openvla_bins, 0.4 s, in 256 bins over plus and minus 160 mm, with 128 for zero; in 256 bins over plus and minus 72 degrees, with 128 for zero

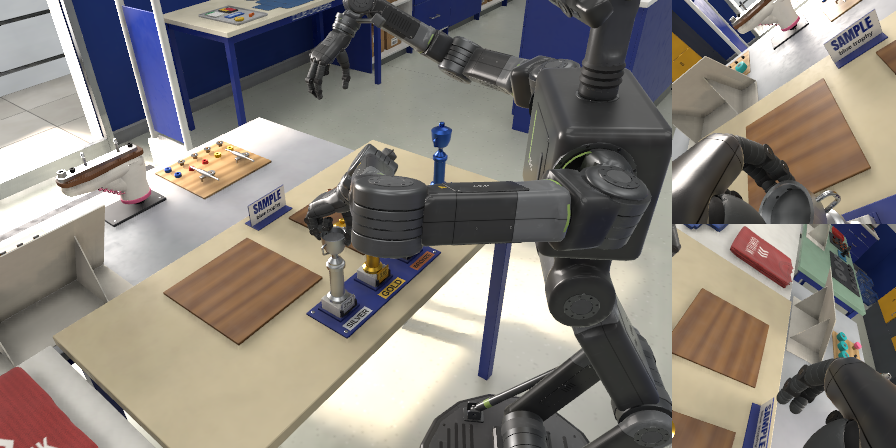R -11 -343 1444, 5 81 58, -81 37 -45, 69, tips 15 5 124, 23 89 126, 7 88 126, -10 40 66, -21 39 60. L -5 25 1201, 5 82 57, 86 25 -44, 46, tips 16 -16 124, 24 -77 125, 6 -77 125, -9 -40 60, -21 -40 54. Base. Camera 926, -6 -82 -58

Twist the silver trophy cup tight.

128 128 129 128 128 128 184 128 128 128 128 128 128 128 128 128 128 128 128 128 128 128 129 128 128 131 171 158 84 128 128 128 128 128 128 128 127 129 128 127 127 128 128 127 128 128 128
